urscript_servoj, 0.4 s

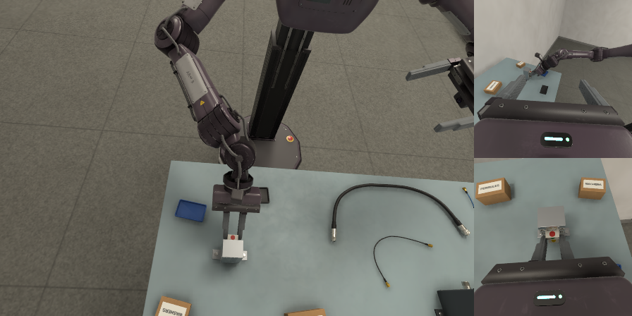R joints 43 37 -50 80 -34 -45 -99, 689 -215 917, 67 0 -74, 1 -100 0, 24. L joints 39 57 -16 110 -65 31 -114, 492 124 1228, 17 -94 -30, -97 -21 9, 110. Torso joints 793. Camera 834 -266 1542, -50 8 -86, -3 99 10
servoj([0.7480, 0.6497, -0.8663, 1.3958, -0.5999, -0.7784, -1.7287]) # right
rq_move(199) # right
servoj([0.6877, 0.9949, -0.2727, 1.9164, -1.1410, 0.5380, -1.9873]) # left
rq_move(0) # left
set_torso([0.793])

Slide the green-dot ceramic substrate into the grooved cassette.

servoj([0.7441, 0.6549, -0.8653, 1.4005, -0.5928, -0.7715, -1.7284]) # right
rq_move(164) # right
